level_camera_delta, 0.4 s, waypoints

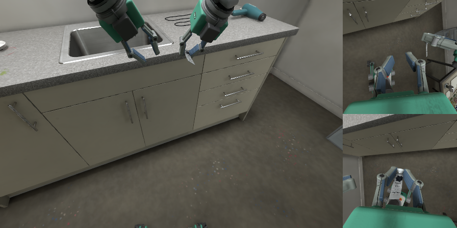R 45 214 447, -38 86 34, 92 35 15, 17. L -60 188 384, 37 86 35, 85 -46 24, 30. Base. Camera 488, 0 74 68, 100 0 0

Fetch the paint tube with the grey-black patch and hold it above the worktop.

R500499499500500500495 L500499499500500500500 B597584588
